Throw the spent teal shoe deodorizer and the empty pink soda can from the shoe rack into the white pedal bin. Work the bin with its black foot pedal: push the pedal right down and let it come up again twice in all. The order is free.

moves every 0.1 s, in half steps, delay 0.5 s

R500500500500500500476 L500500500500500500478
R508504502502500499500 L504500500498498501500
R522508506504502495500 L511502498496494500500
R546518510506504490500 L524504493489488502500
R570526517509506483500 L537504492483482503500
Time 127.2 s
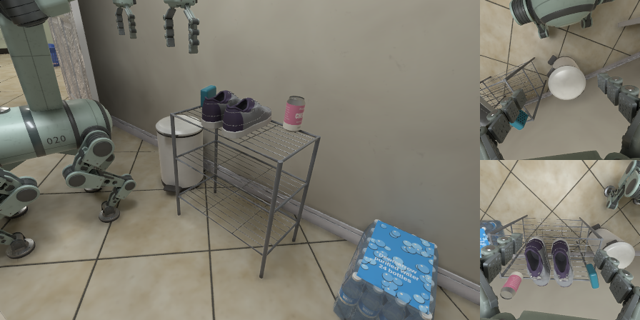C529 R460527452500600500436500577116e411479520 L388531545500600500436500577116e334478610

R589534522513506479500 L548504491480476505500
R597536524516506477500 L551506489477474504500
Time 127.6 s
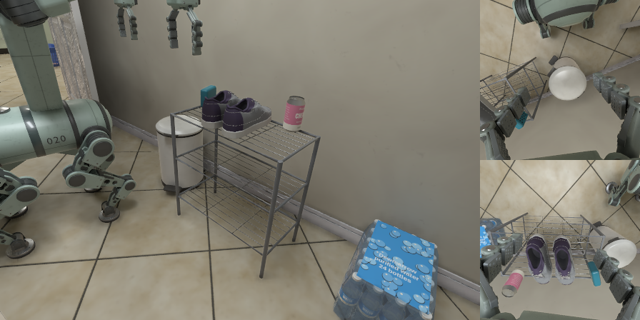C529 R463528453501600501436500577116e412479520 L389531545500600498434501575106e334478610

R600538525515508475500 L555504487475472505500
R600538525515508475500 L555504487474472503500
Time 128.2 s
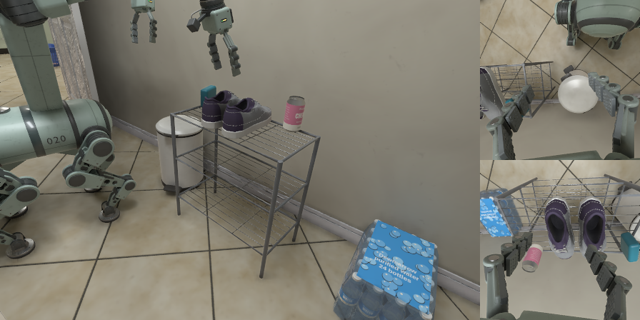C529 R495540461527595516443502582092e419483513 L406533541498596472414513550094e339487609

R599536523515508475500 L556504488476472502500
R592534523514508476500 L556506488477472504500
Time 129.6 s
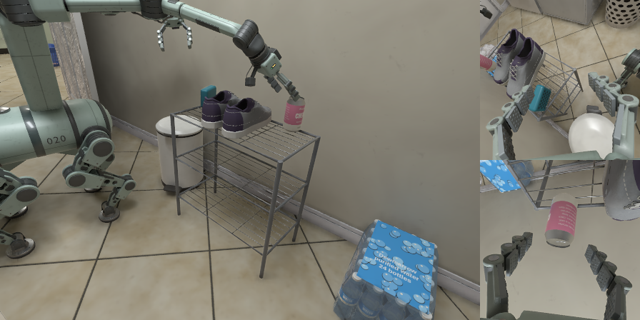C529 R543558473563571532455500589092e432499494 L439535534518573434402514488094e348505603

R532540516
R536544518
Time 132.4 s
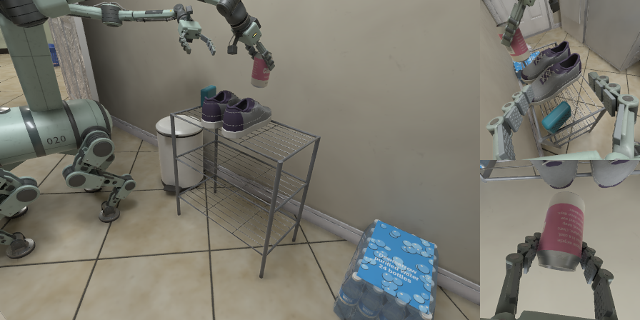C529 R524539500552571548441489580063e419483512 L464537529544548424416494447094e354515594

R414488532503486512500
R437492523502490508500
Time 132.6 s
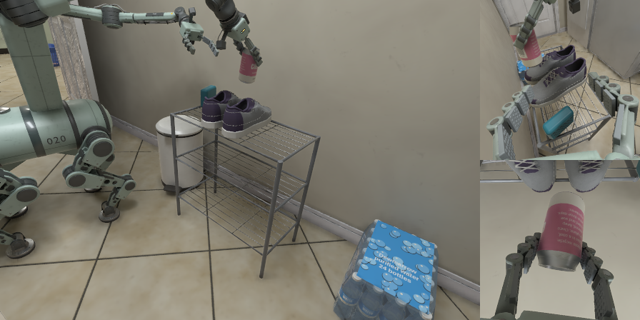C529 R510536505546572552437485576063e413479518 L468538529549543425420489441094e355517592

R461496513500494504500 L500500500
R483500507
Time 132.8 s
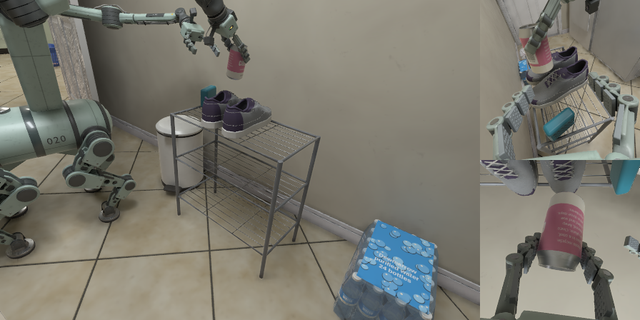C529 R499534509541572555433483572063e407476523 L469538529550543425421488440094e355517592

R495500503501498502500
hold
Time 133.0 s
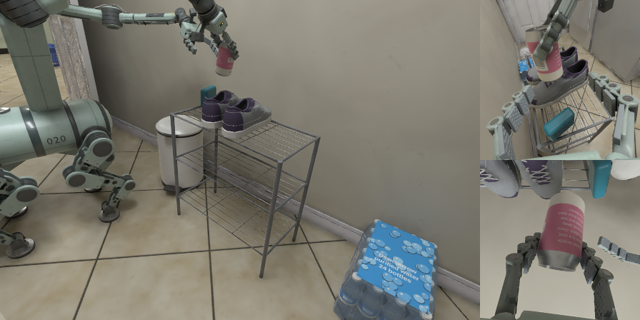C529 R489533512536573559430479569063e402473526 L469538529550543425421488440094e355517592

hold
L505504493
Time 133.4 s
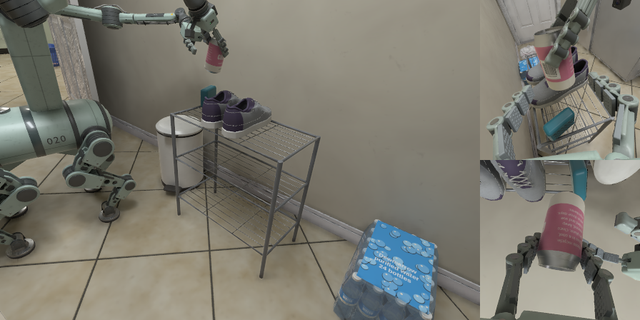C529 R482532515531573560428477566063e396471529 L469538529550543425421489440094e355517592

L529524458
L529524455
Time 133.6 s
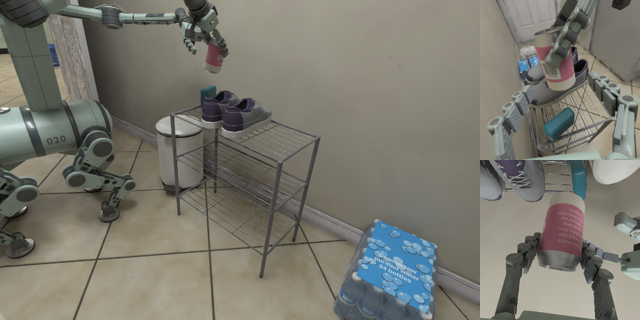C529 R482532515531573561428476565063e396471529 L469538529550543425421489440094e355517592

L528522461500498500466
L521518469
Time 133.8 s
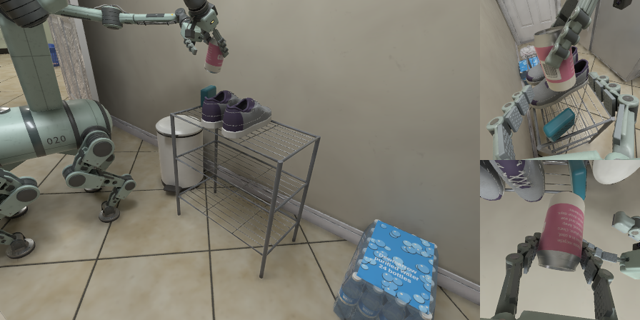C529 R482532515531573561428476565063e396471529 L470538528550543425421489440094e355518591

L516512479
L508506490
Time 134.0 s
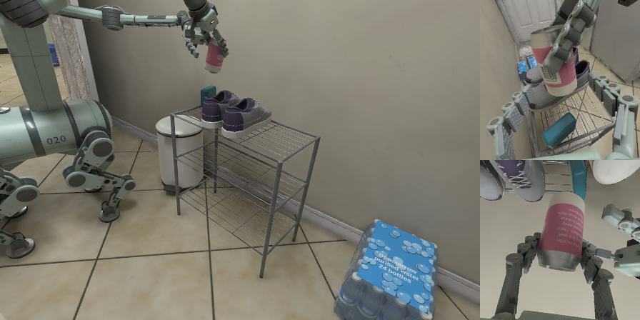C529 R482532515531573561428476566063e396471529 L473541523550543425421488440094e358518587

hold
hold
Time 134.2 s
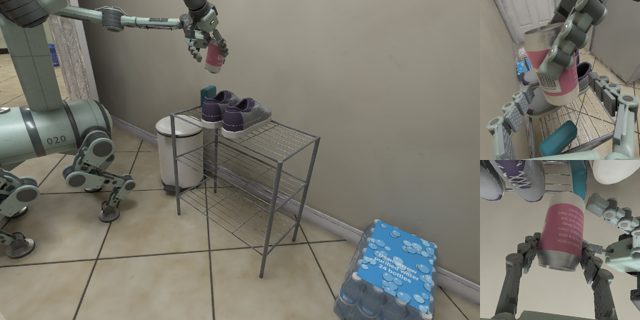C529 R482532515531573561428476566063e396471529 L476543518550543425421488440094e361519581

hold
hold
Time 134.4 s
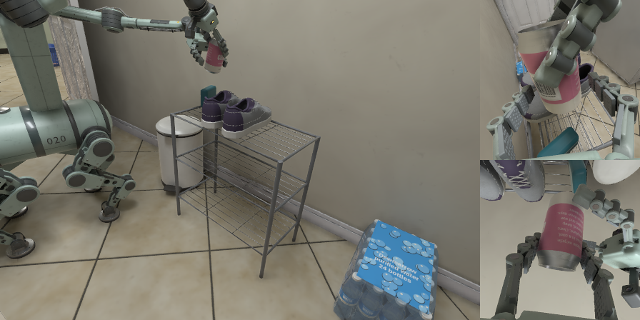C529 R482532515531573560428476566063e396471529 L478545515550543425421488440091e363519575

L500500500500500500495
hold
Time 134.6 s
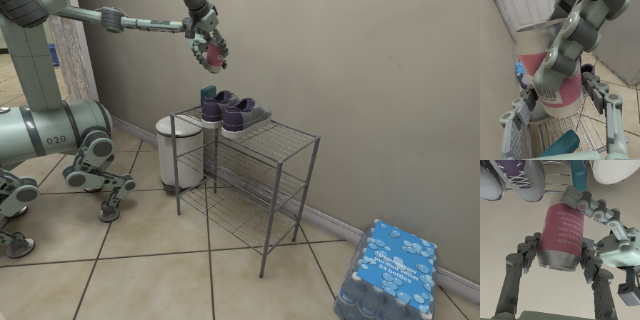C529 R482532515531573561428476566063e396471529 L479546515551543425421488440068e364519573

hold
R500500500500500500527
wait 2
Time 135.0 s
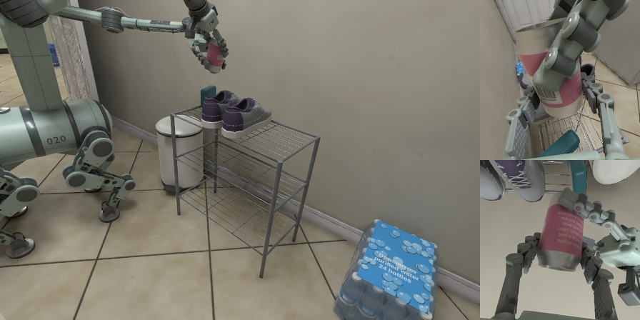C529 R482532515531573561428476565063e397471529 L479546515551543425421488440063e363519573

hold
hold
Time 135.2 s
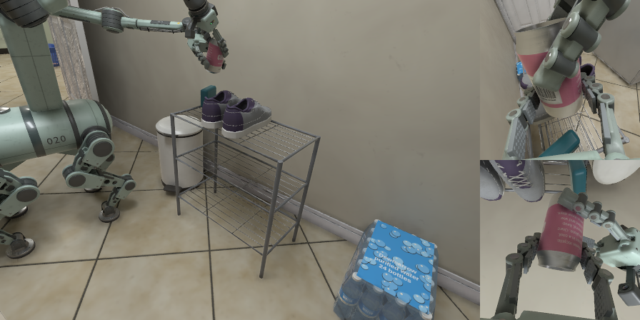C529 R482532515531573561428476565063e397471529 L479546515551543425421488440063e364519573

hold
hold
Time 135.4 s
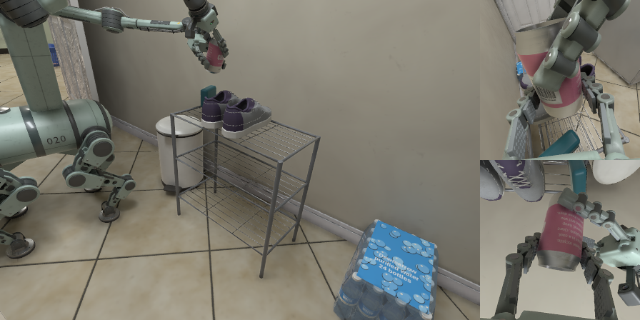C529 R482532515531573561428476565063e397471529 L479546515551543425421488440063e363519573

hold
hold
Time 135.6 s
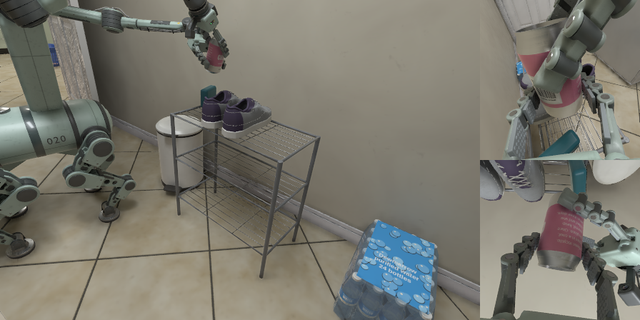C529 R482532515531573561428476565076e397471529 L479546515551543425421488440063e364519573

hold
R489498490
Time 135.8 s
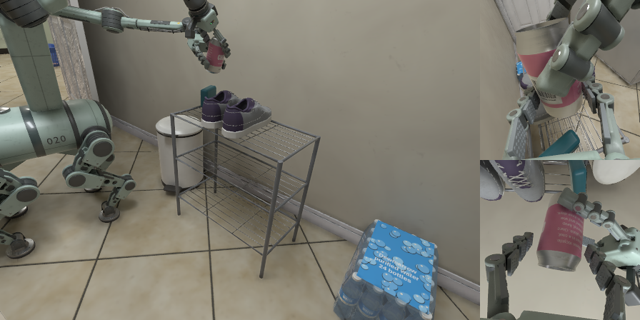C529 R482532515531573561428476565090e397471529 L479546515551543425421488440063e364519573

R476496479
R457500462501496502500
R438508450503492505460e506468478
R424522449507486508460e510450462 L497500502
R416538459509482507460e514440448 L492500507502498499500
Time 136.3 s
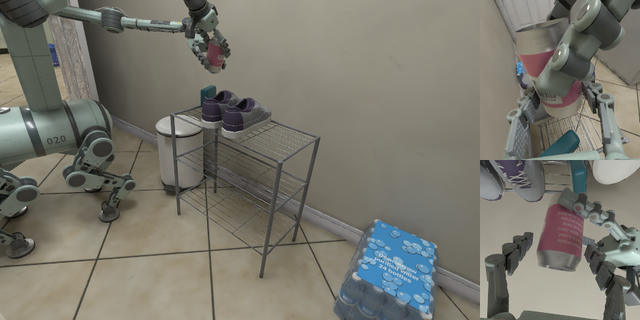C529 R482532515531573561428476565090e397471529 L479546515551543425421488440063e363519573

R413554474507482508500e515456454 L490500518503496501500
R413562490505480509500e516490477 L483500526503496501500
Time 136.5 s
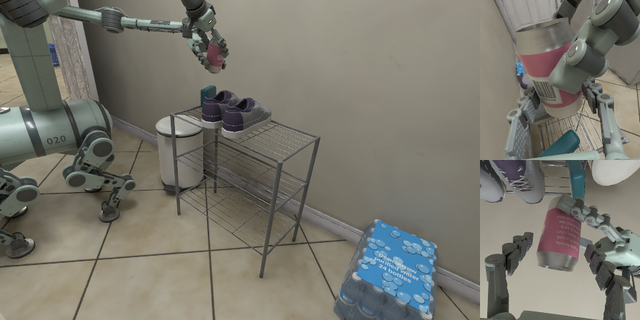C529 R480532513531573561428476566090e396470529 L479546515551543425421488440063e363519573

R419568508504480507460 L475500533503494501500
R425574518504482507460 L471502538504494502500
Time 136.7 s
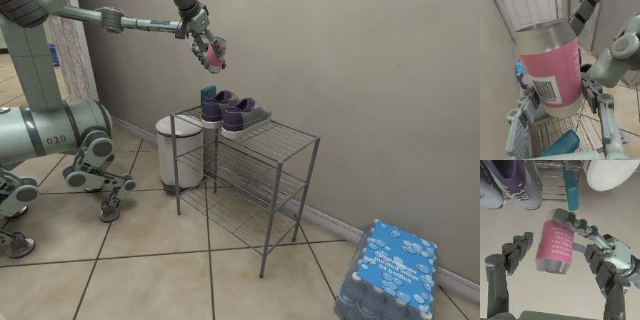C529 R473532507528573562427474563090e396467527 L479546515551543425421488440063e363519573

R427574526503484505460 L468500540504492502500
R432576530502486503460 L468500540504492502500
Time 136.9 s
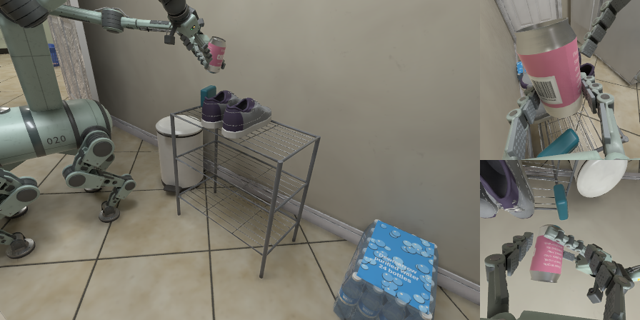C529 R463536502523571566424471558090e398461522 L478546515551543426421489439063e363520575

R436578533501486502471 L468500540504492502500
R439580531501486502500 L467504538504494502500
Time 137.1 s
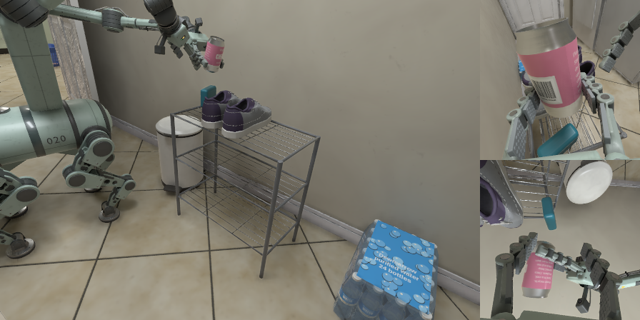C529 R454543501516570570420467551071e399459519 L476546518553544427423489438063e361520580

R440582528502488499500 L465504539506494503500
R442584524501488497500 L465502539506492503500
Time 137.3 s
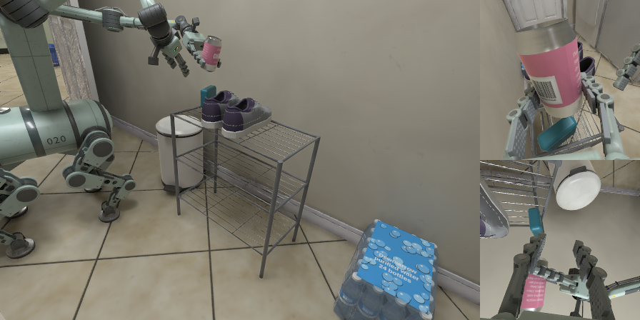C529 R445551503510569572418465545043e401463520 L473546522554546429425490435063e357520587

R444586519501490497500 L464502537504492502500
R447590517500490496500 L464504537504492502500
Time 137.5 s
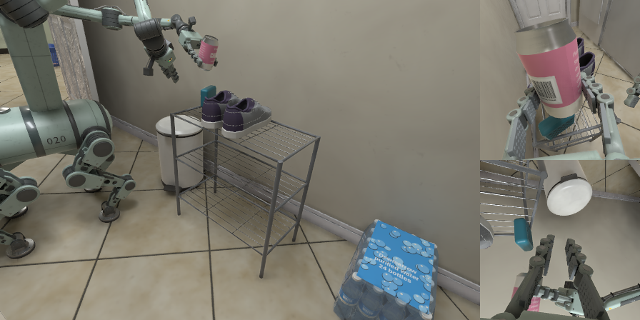C529 R437560507505568573416463540015e402467522 L469546527557547432427490432063e353518594

R451594512499492494500 L466504536504492502500
R458596508499492494500 L463504536505492501500
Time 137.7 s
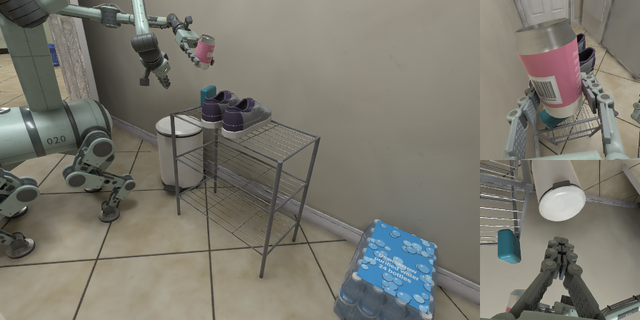C529 R430569510501568573414463535000e403473525 L465546531558548435429491430063e350517600

R465598504497492495500 L463506536506494503500
R473600504496494493500 L463504536505494504500
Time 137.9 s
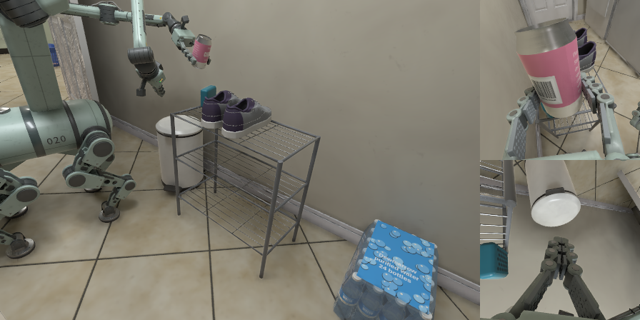C529 R424578513498567574412464531000e404479527 L461547535560551438432492427063e346514605

R479602503496494493500e474602520 L462506534504492502500
R485602502496494493500e461610520 L462504534504492502500
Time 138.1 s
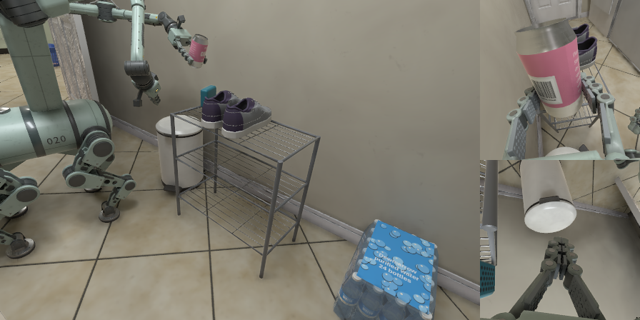C529 R418589515497567574411465528000e406487528 L457547540562552441434492425063e341512610

R492604502495496491500e466598509 L462506534504492502500
R498606504494496490500e472584500 L461506532506492503500e464464518
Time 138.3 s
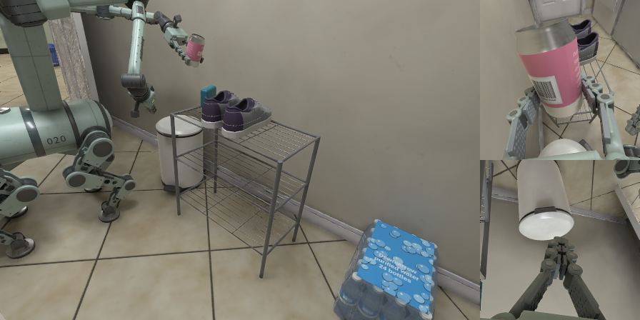C529 R413599516496567574409467525000e407497529 L453548544563553444437494423063e337509613

R501606506492496491500e474574495 L461506532506492503500e463462517
R504604507490498492500e476568491 L461506532504492502500e463468517
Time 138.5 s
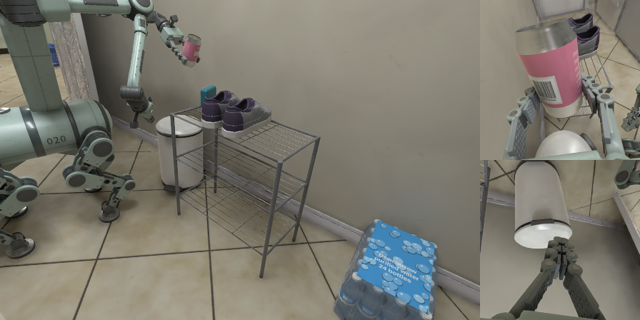C529 R410611517496568573407470523000e408506529 L449548548564555447439494421063e333506617

R508604509489498493500e475560489 L460508530504492502500
R508604514488498491500e475556489 L461508528506494503500
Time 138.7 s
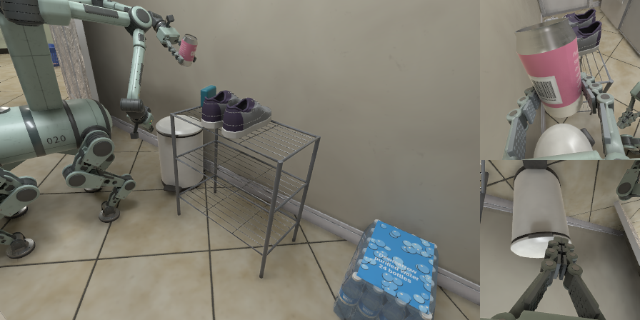C529 R408622517495569572406472521000e404519531 L445548552566556450442495419063e329503620

R507602519485498490500e473548490 L467506524504494502500
R508600525482498492500e471542494 L474506520502494503500
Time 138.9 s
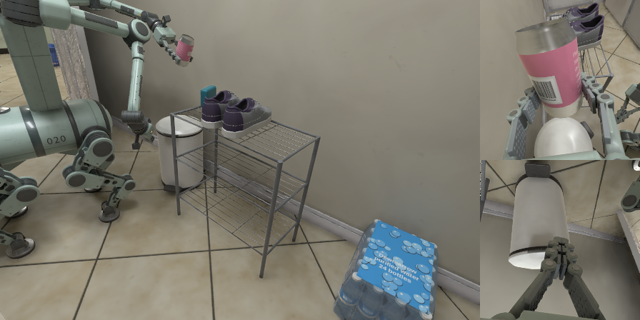C529 R408634517497570571405476519000e401529531 L440549555567558453445497417063e325499622

R514594536477500493500 L483502515
R522588545474500492500 L491502508503498501500
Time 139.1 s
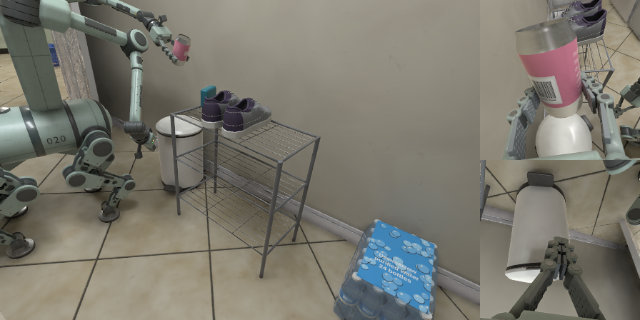C529 R408646518498572569404479519000e398537530 L436550559568559456448498415063e320495624

R533568553471496494500e468514509
R543544554468496498500
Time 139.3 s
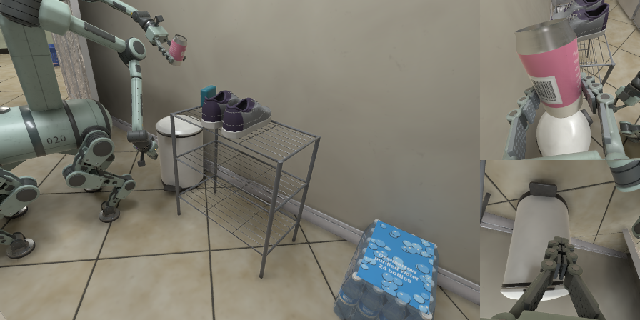C529 R409655519499574567403482518000e396543528 L433550561569560459450499414063e316492625

R539522542476498498500
R530506527486500499500 L500500500
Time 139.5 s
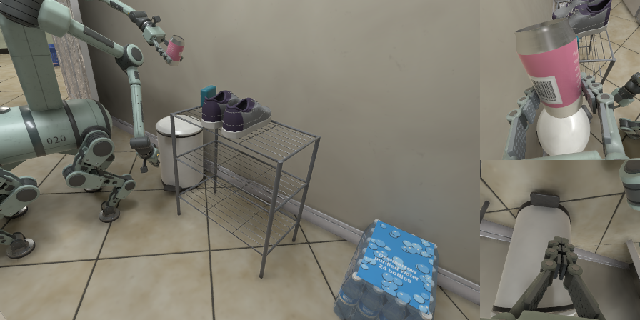C529 R410670523501579561403487518000e393549527 L428551565569561462452499412063e314490626

R513500511
R504500502497500499500
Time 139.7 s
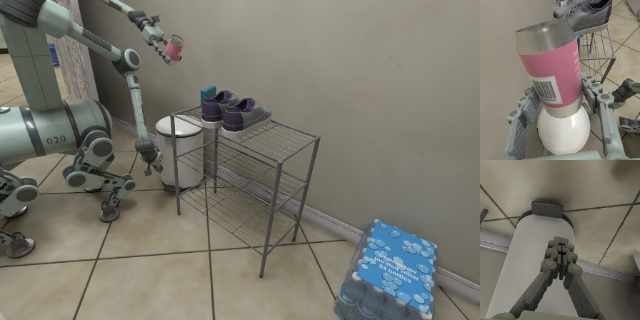C529 R412680528503584554402491519000e390552527 L427551566569562463453500412063e312490626

hold
hold
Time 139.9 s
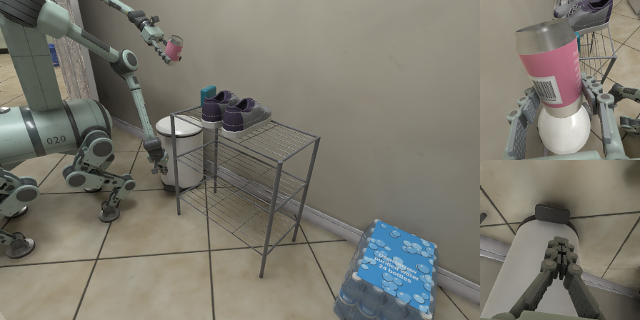C529 R416686534502590544402494518000e387553528 L427552566569562463453500412063e313489626

hold
R500510500e502510499 L500510500e498514501
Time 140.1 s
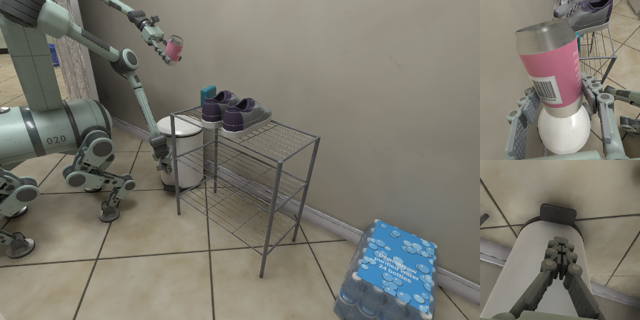C529 R420686537502592538402495518000e388552528 L427552566569562463453500412063e313489626

R500526500e502526499 L500526500e498530501
R499540498e501540497 L500542500e498540501
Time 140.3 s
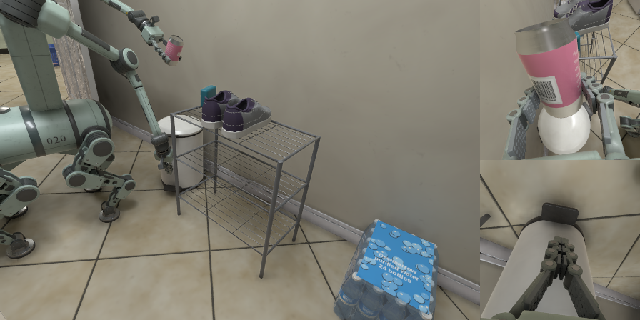C529 R420686538502593537402495518000e388551528 L427552566569562463453500412063e312489626

R500548500e500548493 L500548500e500544500
R500544500e501544495 L500544500e500542500
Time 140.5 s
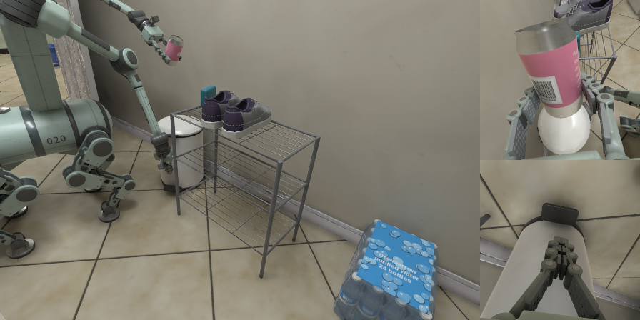C529 R420686538502593537402495518000e388551528 L427552566569562463453500412063e313489626

R500538500e502538499 L500538500e500538500
R501536502e501536502 L500536500e500536500
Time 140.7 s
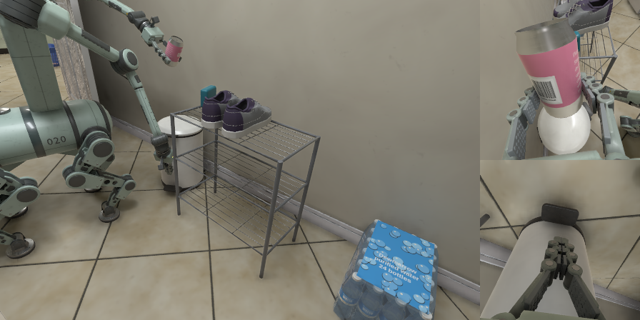C529 R420688538502593537402495518000e388552528 L427553565569562463453500412063e313490626

R500532500e500534504 L500534500e497536499
R500520500e499524510 L500522500e497528499
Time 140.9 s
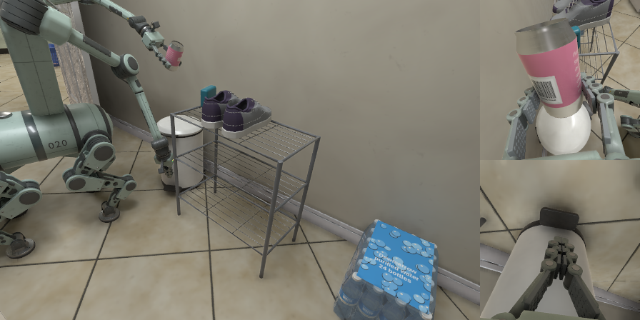C529 R420693537502593537402495518000e388557528 L427558566569562463453500412063e313495626

Le497510499
hold
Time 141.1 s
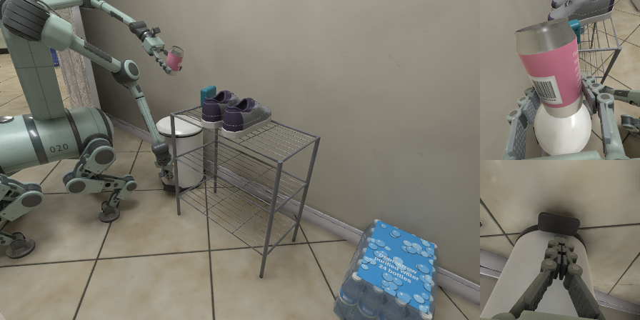C529 R420698537502593537402495518000e388562527 L427563566569562463453500412063e313500626

hold
hold
